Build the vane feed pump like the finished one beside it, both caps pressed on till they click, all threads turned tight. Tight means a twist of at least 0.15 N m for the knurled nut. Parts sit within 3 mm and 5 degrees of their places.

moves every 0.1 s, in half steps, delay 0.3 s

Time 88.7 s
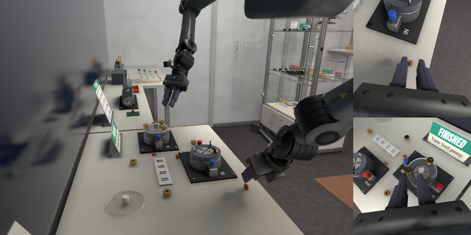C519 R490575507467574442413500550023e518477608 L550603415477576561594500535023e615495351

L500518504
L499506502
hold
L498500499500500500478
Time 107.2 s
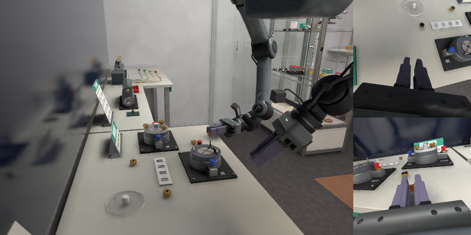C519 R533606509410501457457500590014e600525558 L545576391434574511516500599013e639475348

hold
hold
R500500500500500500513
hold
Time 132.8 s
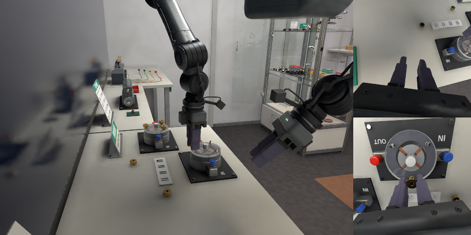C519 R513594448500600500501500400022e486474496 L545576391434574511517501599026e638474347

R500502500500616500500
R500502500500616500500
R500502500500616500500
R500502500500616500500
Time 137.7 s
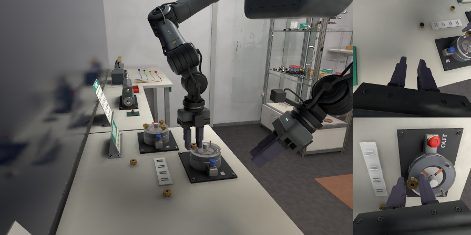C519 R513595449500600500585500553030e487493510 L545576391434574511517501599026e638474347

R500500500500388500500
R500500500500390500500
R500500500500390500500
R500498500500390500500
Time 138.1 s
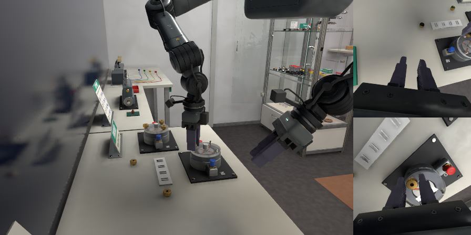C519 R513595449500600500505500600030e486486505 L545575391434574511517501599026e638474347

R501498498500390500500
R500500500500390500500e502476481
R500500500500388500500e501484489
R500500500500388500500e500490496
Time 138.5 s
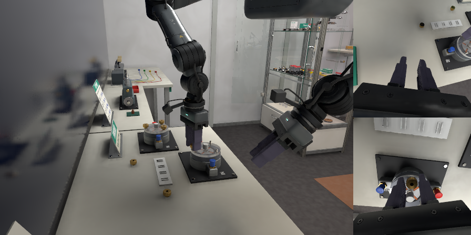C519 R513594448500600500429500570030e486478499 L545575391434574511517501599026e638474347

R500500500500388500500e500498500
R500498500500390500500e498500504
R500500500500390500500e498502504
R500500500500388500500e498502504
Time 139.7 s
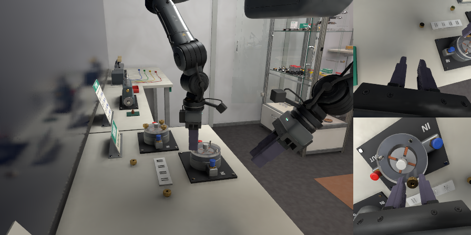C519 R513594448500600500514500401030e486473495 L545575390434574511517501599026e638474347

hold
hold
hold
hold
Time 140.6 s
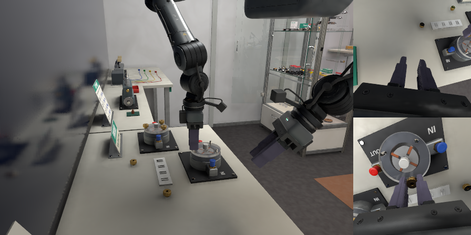C519 R513594448500600500483500402022e486475497 L546575391434574511517501599026e638474347

R500500500500610500500
R500500500500610500500
R500500500500612500500
R500500500500612500500
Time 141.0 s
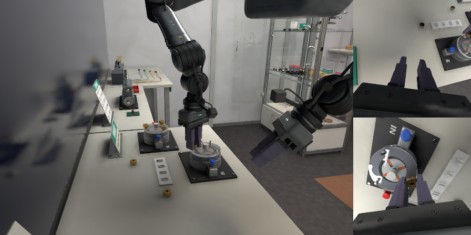C519 R513594449500600500415500448022e486484504 L546575391434574511517501599026e638474347

R500500500500610500500
R500500500500610500500
R500500500500612500500
R500500500500612500500
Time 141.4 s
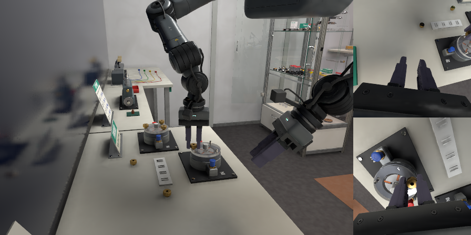C519 R513594449500600500405500530022e487492509 L546575390434574511517501599026e638474347

R500500500500610500500
R500500500500610500500e509520509
R500500500500612500500e503508504
R500500500500612500500e498498499
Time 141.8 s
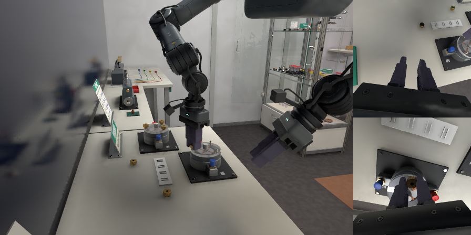C519 R513594449500600500460500592022e490500513 L546575390434574511517501599026e638474347

R500500500500610500500e502502501
R500500500501610498500e502502501
R500500500501612498500e501502503
R500500500500612500500e499502502
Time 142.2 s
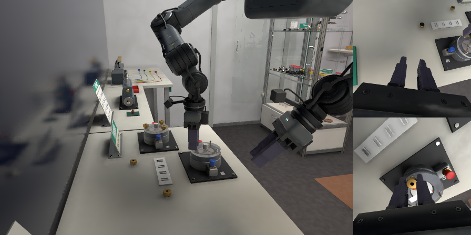C519 R513594449500600500542500591022e491501514 L545575390434574511517501599026e638474347

R500500500500612500500e498498499
R500500500500610500500e501502503
R500500500500612500500e499500502
R500500500500612500500e501502503
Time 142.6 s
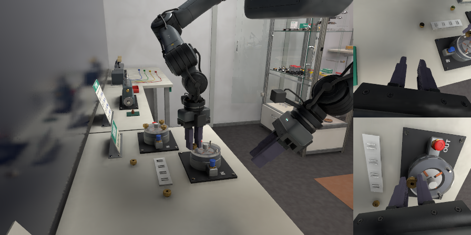C519 R513594449500600500598500518022e491501514 L545575391434574511517501599026e638474347

R500500500500612500500e501502503
R500500500500612500500
R500500500500606500500e511520510
R500500500500584500500
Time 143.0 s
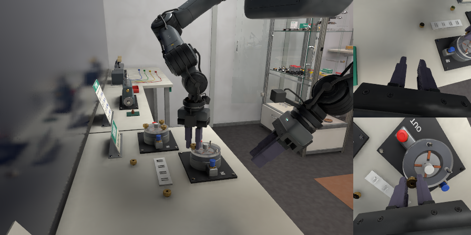C519 R513594449500600500578500437022e491501514 L545575390434574511517501599026e638474347

R500500500500562500500
R500500500500552500500
R499500497498548499500e542556522
R498502499498536499510e558572528
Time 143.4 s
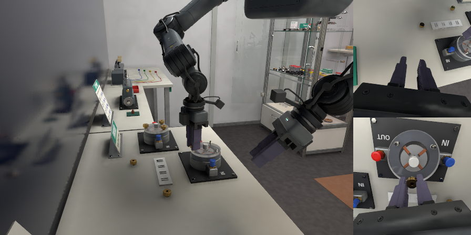C519 R513594449500600500529500404022e493506516 L545575391434574511517501599026e638474347

R498504499498518499507
hold
hold
hold
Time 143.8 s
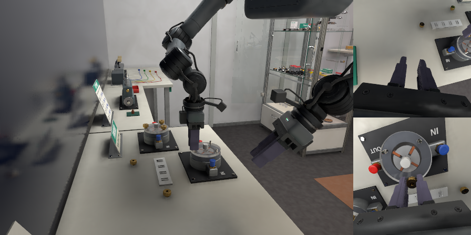C519 R513594449500600500508500400022e501515519 L546575391434574511517501599026e638474347

hold
hold
hold
hold
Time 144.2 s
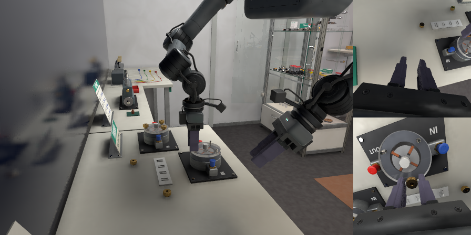C519 R513595448500600499508499400029e501516520 L545575391434574511517501599026e638474347

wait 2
R503496499502452501500e469464485
R503496499502406501500e444430473
R496496500500392500500e449432476
R498500504500390500500
R501500503500388500500
R502500501501388498500e484466483
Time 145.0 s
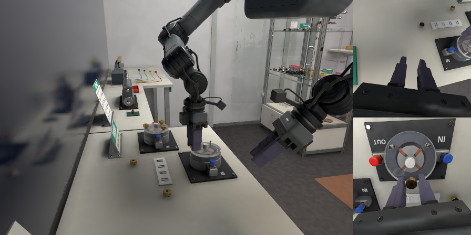C519 R513594448500600500551500414029e493505516 L545575390434574511517501599026e638474347

R500500500500390500500
R499498497500388500500
R502500501500388500500
R500500500500390500500e486464478
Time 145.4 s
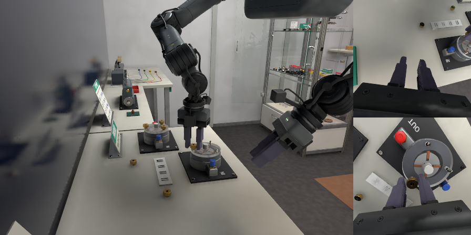C519 R513594449500600500598500482029e489498513 L545575390434574511517501599026e638474347

R500500500500390500500e490470480
R498498499500388500500
R500498500500388500500
R500500500500390500500
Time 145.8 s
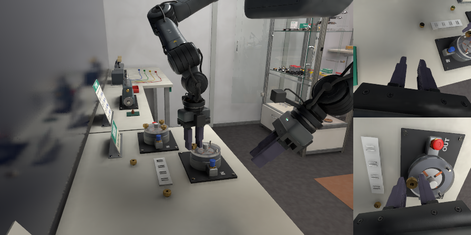C519 R513594449500600500572500570029e487491508 L545576391434574511517501599026e638475347

R502500501500390500500
R500500500500390500500e498460472
R498500499500390500500
R500498500500388500500
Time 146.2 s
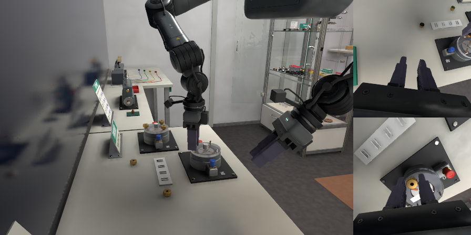C519 R513594449500600500505500600029e486484504 L545575391434574511517501599026e638474347

R502500501500388500500e501478485
R500500500500390500500e500492496
R500500500500390500500e499492497
R500498500500388500500e500500500
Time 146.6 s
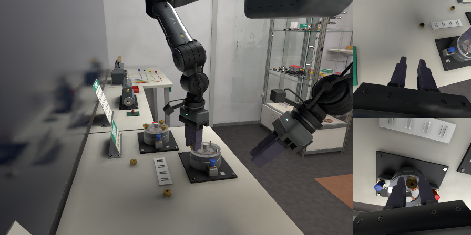C519 R513594449499600500428499570029e486477498 L545576390434574511517501599026e638474347

R501498498500388500500e500498500
R500500500500390500500e500498500
R500500500500390500500e498502504
R500500500500388500500e498504504
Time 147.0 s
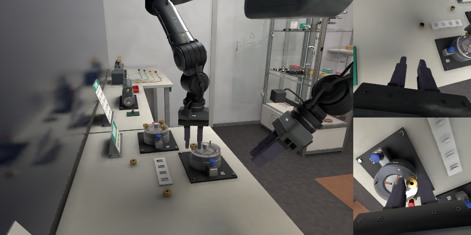C519 R513594449499600500402499481029e486476498 L545575390434574511517501599026e638474347

R500500500500388500500e499502502
R498500499500388500500e501496498
R500500500500390500500
R501500498500396500471
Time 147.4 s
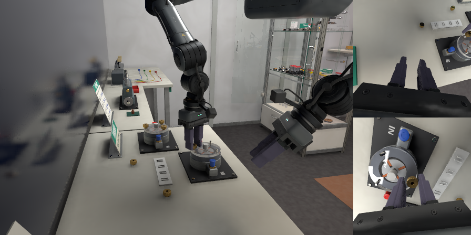C519 R513594449499600500449499414029e485476498 L546575391434574511517501599026e638474347

R500500500501436498500
R500500500500478500500
R499500502
hold
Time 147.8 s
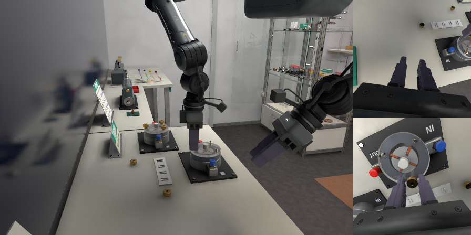C519 R513594448500600499514500401029e487472494 L545576390434574511517501599026e638474347

hold
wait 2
R500500500500548500500
R500500500500596500500
R500500500500610500500
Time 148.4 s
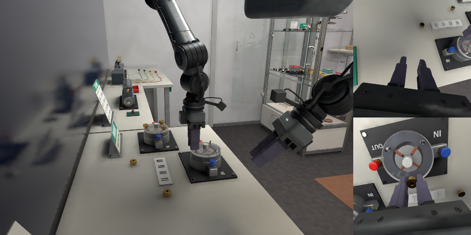C519 R513594448500600500518500402022e487472494 L545575390434574511517501599026e638474347

R500500500500610500500
R500500500500610500500
R500500500498612499500
R500500500498612499500
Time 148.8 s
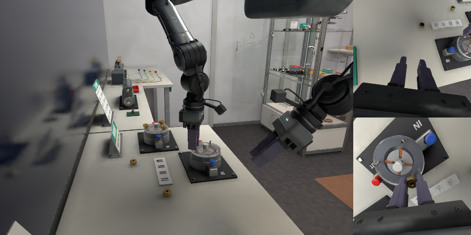C519 R513594448499600500452500412022e486480500 L546575390434574511517501599026e638474347

R500500500500610500500
R500500500500610500500
R500500500500612500500
R500500500500612500500
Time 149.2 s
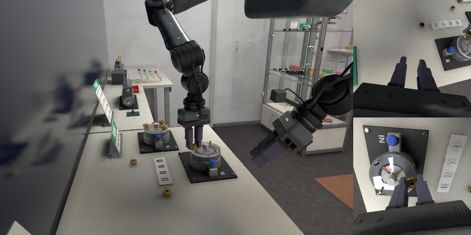C519 R513594449500600500401500488022e486488506 L546575390434574511517501599026e638474347

R500500500500610500500
R500500500500610500500
R500500500500610500500
R500500500500610500500e509524513
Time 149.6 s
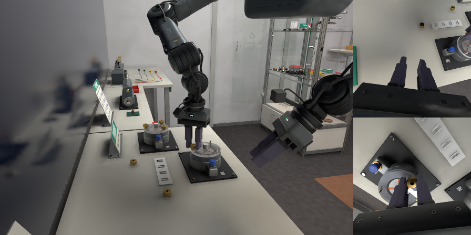C519 R513594449500600500419500559022e489496511 L546575390434574511517501599026e638474347

R500500500500612500500e502508505
R500500500500612500500e499500502
R500500500500612500500e501500503
R500500500500612500500e497496501
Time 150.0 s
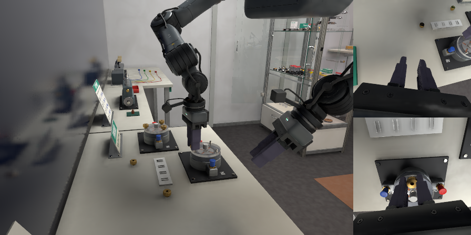C519 R513594449500600500490500600022e491501514 L546576391434574511517501599026e638474347

R500500500500612500500e499500502
R500500500500610500500e499502502
R500500500500610500500e499498502
R500500500500612500500e501502503
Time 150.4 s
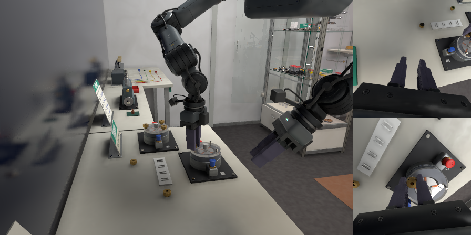C519 R513594449500600500576500565022e491501514 L545576391434574511517501599026e638474347

R500500500500612500500e499500502
R500500500500612500500e501504503
R500500500500610500500e501502503
R500500500500610500500
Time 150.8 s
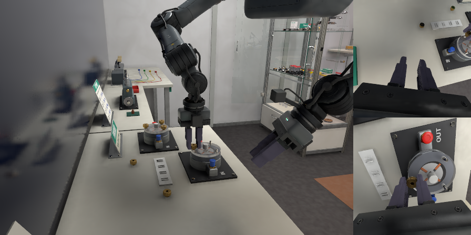C519 R513594449500600500600500496022e491501514 L545576390434574511517501599026e638474347

R500500500500608500500e511520510
R500500500500586500500
R500500500500560500500
R500500500500550500500
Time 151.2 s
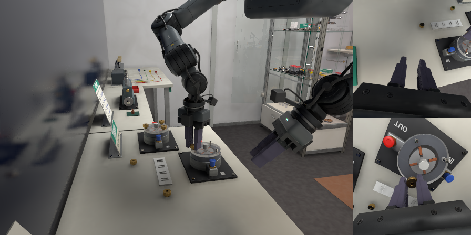C519 R513594449500600500556500417022e492504515 L545576391434574511517501599026e638474347

R499500497498548499500e542554520
R498502499498538499510e560574527
R498504499498520499508
hold
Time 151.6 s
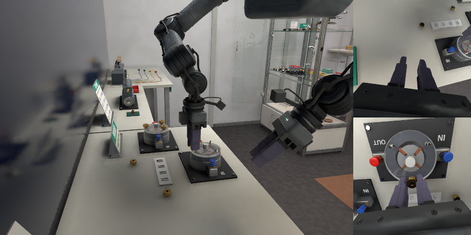C519 R513594449500600500521500402022e497510518 L545575391434574511517501599026e638474347

hold
hold
R500500500
hold
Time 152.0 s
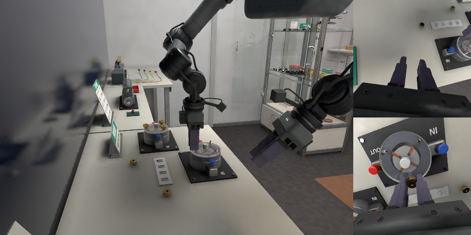C519 R513595449500600500507500400028e501515520 L545576391434574511517501599026e638474347

hold
hold
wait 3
R503496499502452501500e471466486
R503496499502406501500e444430473
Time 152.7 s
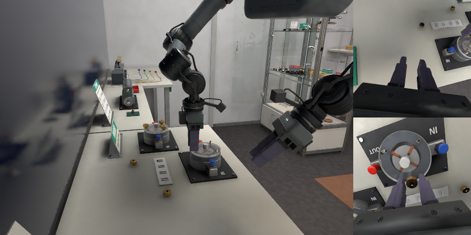C519 R513595448500600499508499400030e501515520 L545575391434574511517501599026e638474347

R497498501500390500500e449432473
R498502504500388500500
R501500503500390500500
R502498501500390500500e484466483
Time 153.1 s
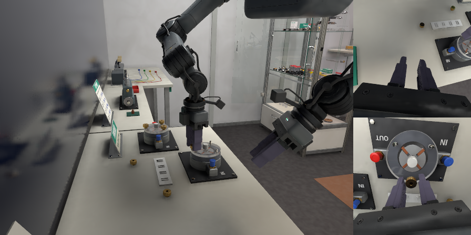C519 R513594448500600500560500420030e493505516 L545575390434574511517501599026e638474347

R500500500500390500500
R498500499500388500500
R501500498500388500500
R501500498500390500500e489464477
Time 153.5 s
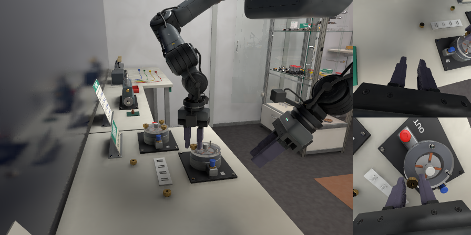C519 R513594449500600500600500492030e489498513 L545575390434574511517501599026e638474347

R500500500500390500500e492470480
R500498500500388500500
R502500501500388500500
R500500500500390500500
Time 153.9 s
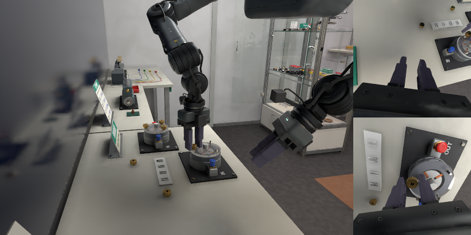C519 R513594448500600500572500570030e487491508 L545575390434574511517501599026e638474347

R500500500500390500500
R500500500500388500500
R500500500500388500500e499458469
R500498500500390500500
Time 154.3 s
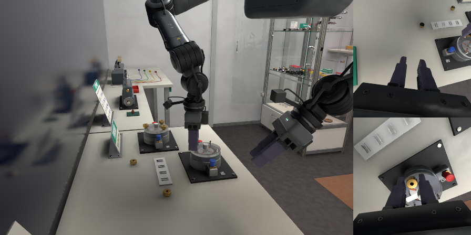C519 R513595449500600500484500599030e486484504 L545575391434574511517501599026e638474347

R498498499500390500500e501478483
R500500500500390500500e499494497
R501502503500388500500e499494497
R500500500500388500500e500498500
